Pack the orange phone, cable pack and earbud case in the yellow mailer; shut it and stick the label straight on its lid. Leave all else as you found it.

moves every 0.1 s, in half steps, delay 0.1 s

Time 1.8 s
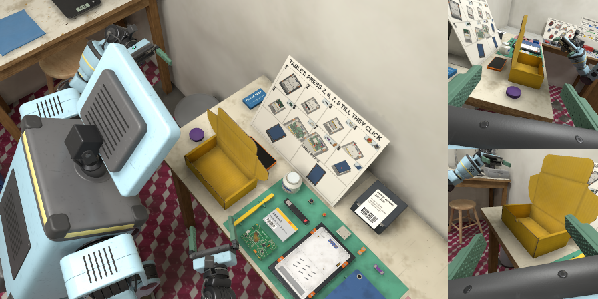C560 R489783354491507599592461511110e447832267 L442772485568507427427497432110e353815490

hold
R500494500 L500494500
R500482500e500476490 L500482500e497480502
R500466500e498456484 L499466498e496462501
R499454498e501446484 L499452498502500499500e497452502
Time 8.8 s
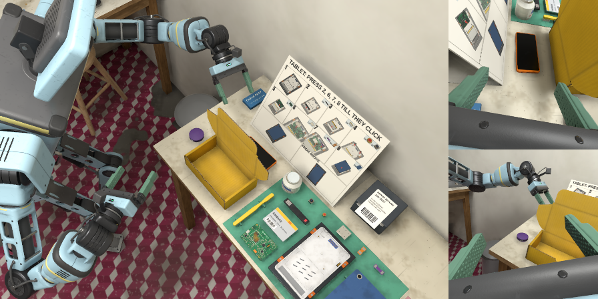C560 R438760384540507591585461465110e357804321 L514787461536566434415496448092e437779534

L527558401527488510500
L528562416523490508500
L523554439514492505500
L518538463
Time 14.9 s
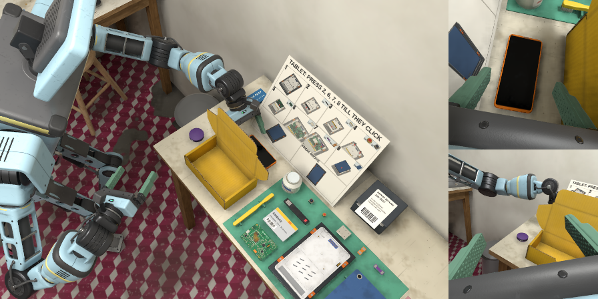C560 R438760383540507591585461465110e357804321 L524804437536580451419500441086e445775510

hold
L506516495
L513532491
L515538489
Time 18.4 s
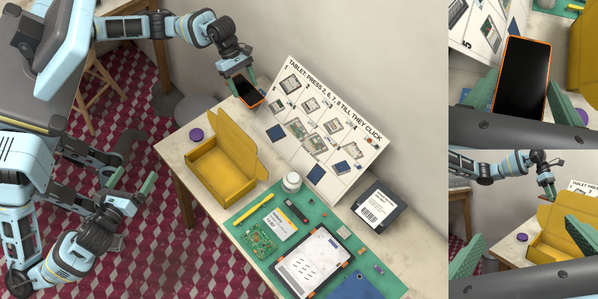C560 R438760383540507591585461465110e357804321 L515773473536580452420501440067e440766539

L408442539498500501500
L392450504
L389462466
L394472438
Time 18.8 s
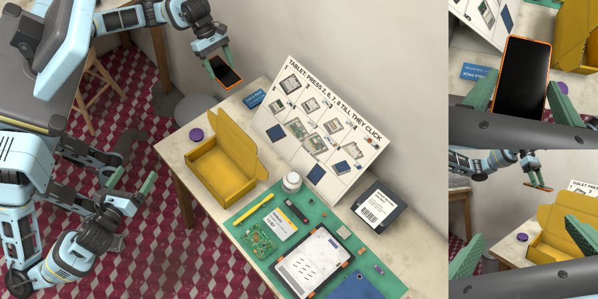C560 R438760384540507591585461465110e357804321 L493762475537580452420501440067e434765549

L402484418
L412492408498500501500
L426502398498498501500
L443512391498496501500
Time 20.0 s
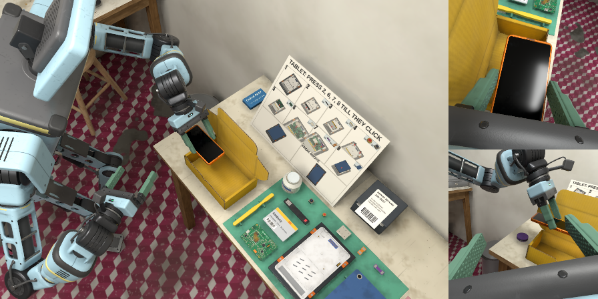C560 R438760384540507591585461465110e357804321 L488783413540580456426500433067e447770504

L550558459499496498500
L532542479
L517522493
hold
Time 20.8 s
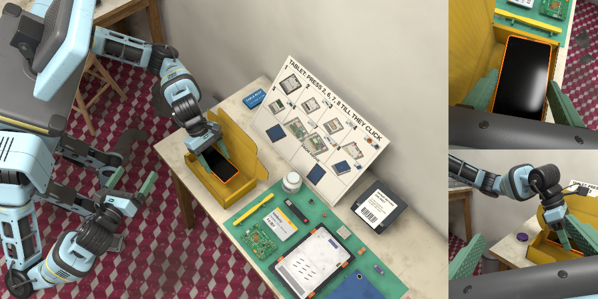C560 R438760383540507591585461465110e357804321 L496794407541580456427500432067e446774499

L518550514500498500500
L514556512
L506560505
L501556502
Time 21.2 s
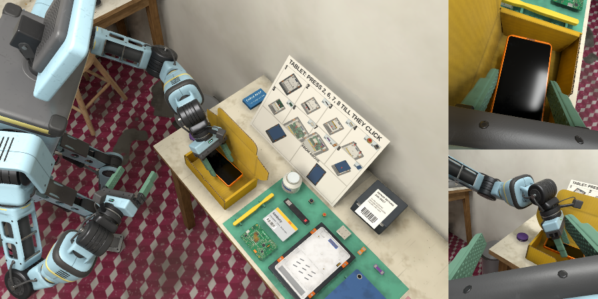C560 R438760384540507591585461465110e357804321 L499807410542580457428500431067e443779501

L499546498
L500532500
L500522500
L500520500498500501514
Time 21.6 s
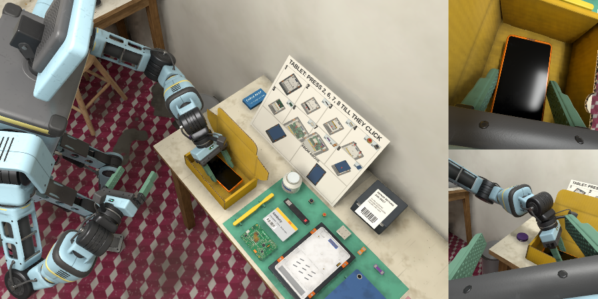C560 R438760383540507591585461465110e357804321 L499815410542580457428500431067e442782501

L498512501498500501513
L498504501500500500500
hold
hold
hold
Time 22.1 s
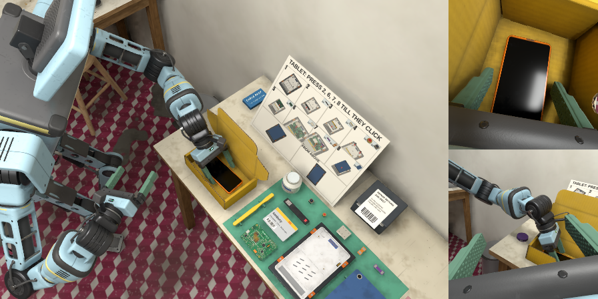C560 R438760383540507591585461465110e357804321 L499816410542580456428500431080e441783501

L500474500
L500444500
L496420498
L489410498
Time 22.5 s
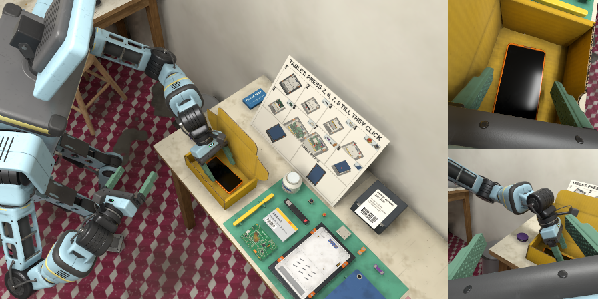C560 R438760384540507591585461465110e357804321 L499806409542580456428500431080e443779501

L466408505
L444416518500500500494
L426434544
L413450568
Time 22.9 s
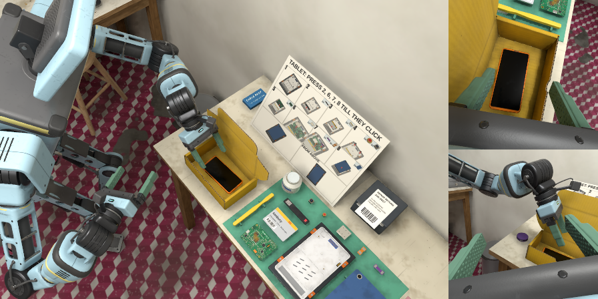C560 R438760383540507591585461465110e357804321 L487787414542579456427500431074e446774506

L411462582
L417470590
L435474601501498502500
L459476614500494503500
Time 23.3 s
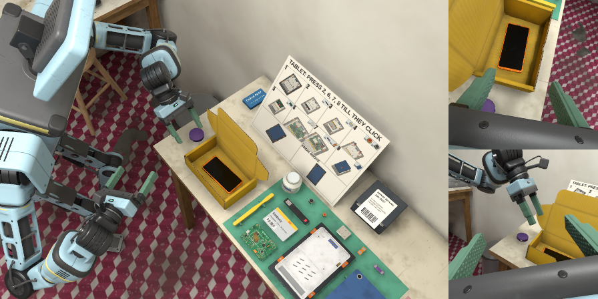C560 R438760383540507591585461465110e357804321 L470779433543579456428500431074e443774524

L493482621501476504500
L524488626502456506500
L552496620502444506500
L576504613501438504500
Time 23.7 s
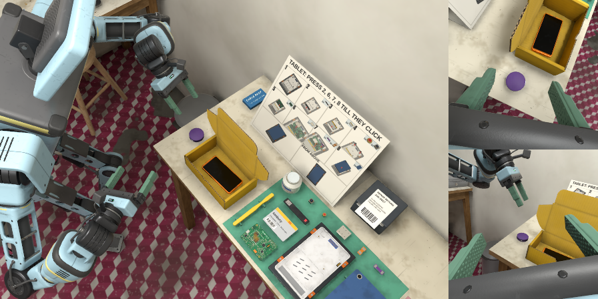C560 R438760384540507591585461465110e357804321 L473776459551581470450499413074e437772541

L593516595499436506500
L604528576499436506500e503494500
L611542555501436504500e519480482
L616550537502436503500e530472466
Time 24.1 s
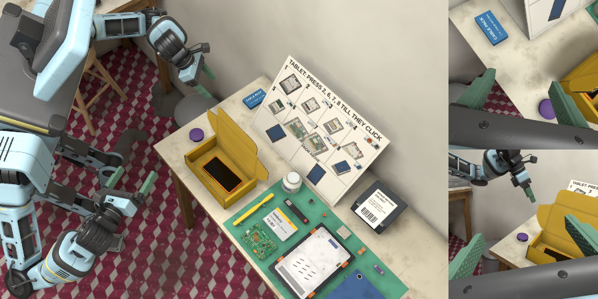C560 R438760384540507591585461465110e357804321 L495782477556583496496498400074e437770542

L616556527501436504500e537474446
L608562523501436504500e538474436
L591566523501442502500e531486433
L574564523501450502500e523490439
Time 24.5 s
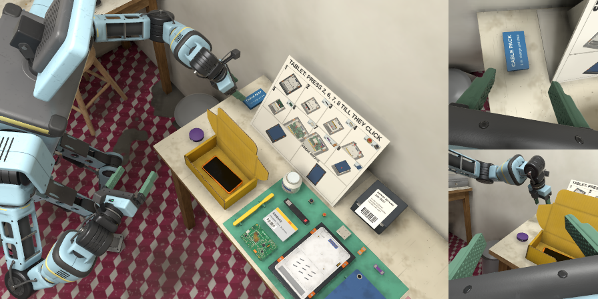C560 R438760383540507591585461465110e357804321 L518794482549584522542499409074e444765529

L550556521501462502500e516490454
L529536513500476500500e509494471
L512520506499488498500
hold
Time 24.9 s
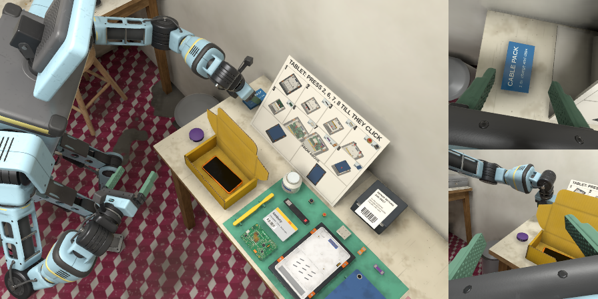C560 R438760383540507591585461465110e357804321 L525803486543585531560500420074e447764522

hold
hold
L506518508
L510534517500498500500
L512538521
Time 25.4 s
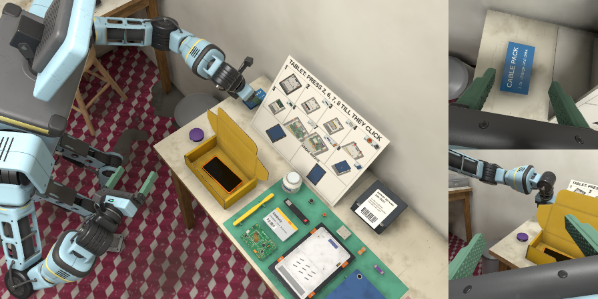C560 R438760383540507591585461465110e357804321 L526806487543585532560499420074e446765522

L513536518500498500500
L512532513500498500500
L513530511
L513528511
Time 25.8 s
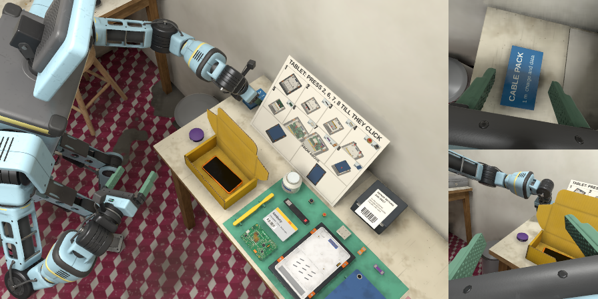C560 R438760383540507591585461465110e357804321 L528813491542585532562500421074e446768521

L511524509
L506512505
hold
L500500500
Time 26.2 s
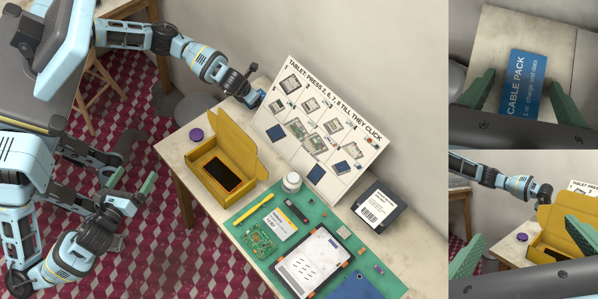C560 R438760384540507591585461465110e357804321 L530817492542585532562499421074e446769520

L500500500500500500460
L500500500500500500460
L500500500500500500460
L500500500500500500460
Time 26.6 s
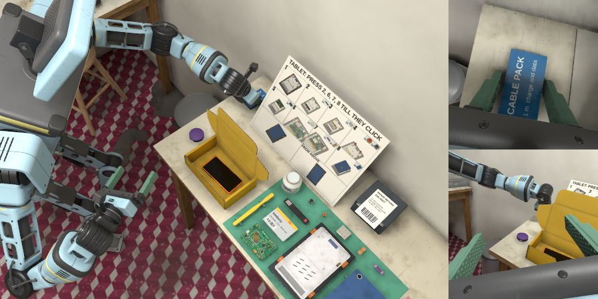C560 R438760383540507591585461465110e357804321 L530817492542585532562499421049e446769520

L500500500500500500490
L500500500500500500490
L500500500500500500490
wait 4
L499478498502510499500
L495454496502520499500
L487430489500532500500
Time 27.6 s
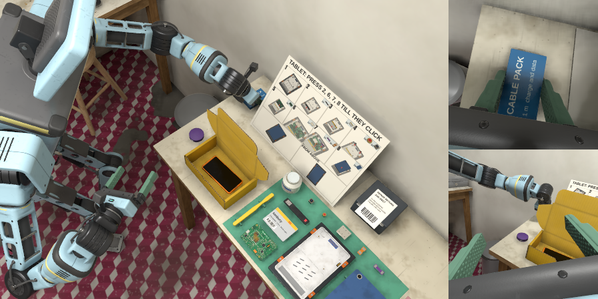C560 R438760383540507591585461465110e357804321 L530814492544584531557500418048e445767524

L476414483501542502500
L461402476501550502500
L448400469501554502500
L436406462500556500500
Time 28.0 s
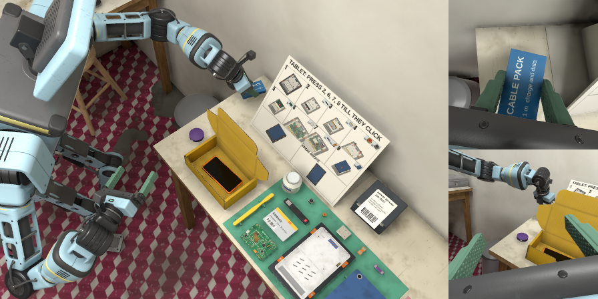C560 R438760383540507591585461465110e357804321 L524795488552584515527500404048e443760536

L425414458500556500500
L417420454501556502500
L412426450500556503500
L410430447500556503500
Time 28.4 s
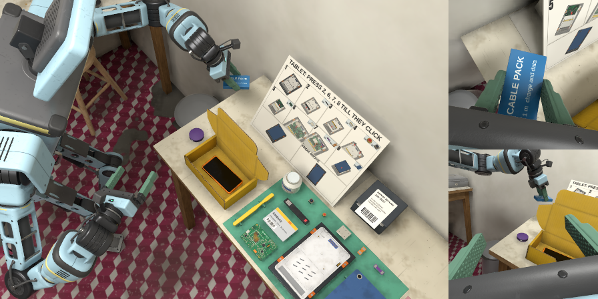C560 R438760384540507591585461465110e357804321 L507776478553584492485500401048e440754545

L409434442501556502500
L410440434501556502500
L412450423501556502500
L421464407500554500500
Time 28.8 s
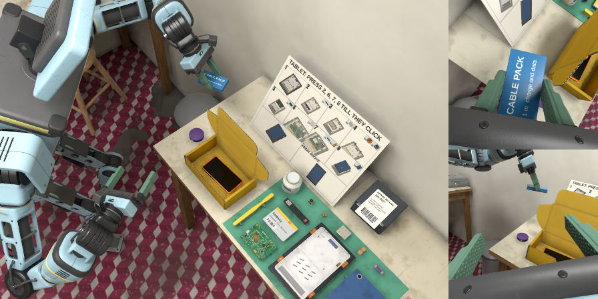C560 R438760384540507591585461465110e357804321 L487762465545585471445501416048e441749544

L435482396498550501500e529488445
L456506388498534501500e533496429
L481528388498516501500e532508418
L503548392500506500500
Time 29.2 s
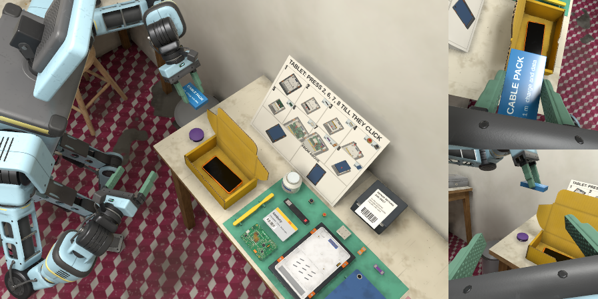C560 R438760384540507591585461465110e357804321 L475760442534585459423500437048e447749529

L520562402500502500500
L537574414
L548580426
L549584442
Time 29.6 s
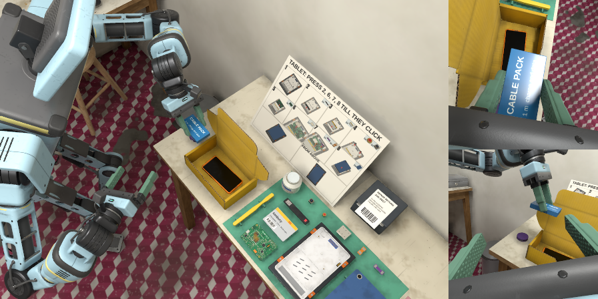C560 R438760384540507591585461465110e357804321 L481775421532585459421500438048e450755513

L547584459499500498500
L535568477
L524548492
L512526499
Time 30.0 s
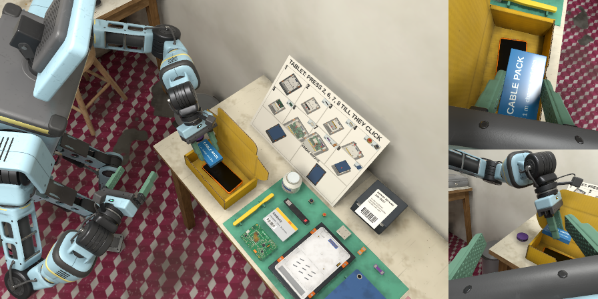C560 R438760383540507591585461465110e357804321 L490791413533585458421500438048e449762507

hold
hold
hold
L509522506
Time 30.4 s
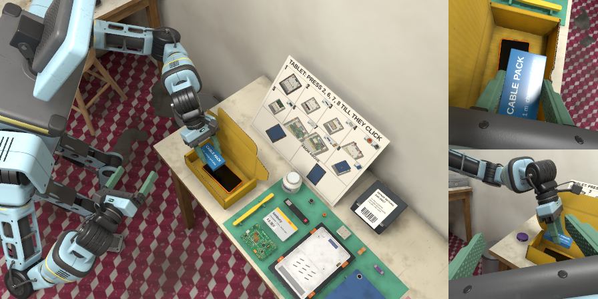C560 R438760383540507591585461465110e357804321 L490793413533585458422500438048e449763507

L517546510
L513562508
L508564504
L501558502
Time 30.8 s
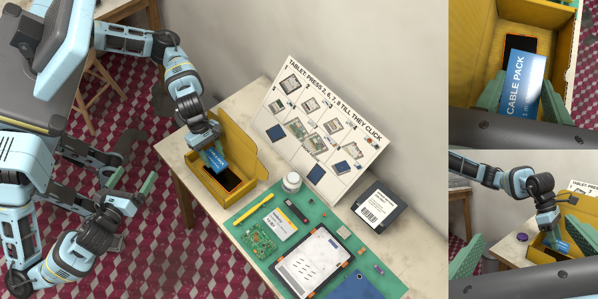C560 R438760384540507591585461465110e357804321 L493805415533585458422500438048e447769508

L500544500
L500532500
L499524498500500500514
L499514498
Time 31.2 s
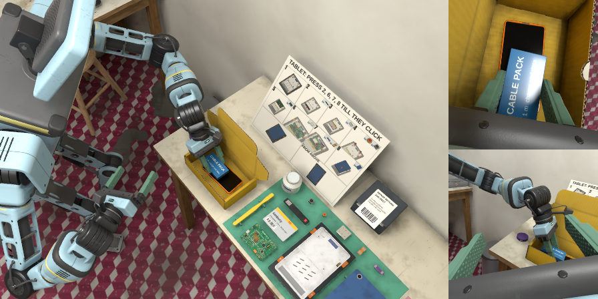C560 R438760384540507591585461465110e357804321 L493813415533585458422500438058e446773508

hold
hold
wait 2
L500474500
L500446500
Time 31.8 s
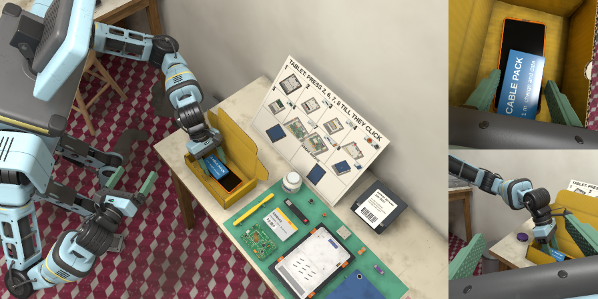C560 R438760384540507591585461465110e357804321 L493813415533585459422500438062e446772508

L495422496
L485412496500500500526
L461410504e513456511
L438418517e508462529
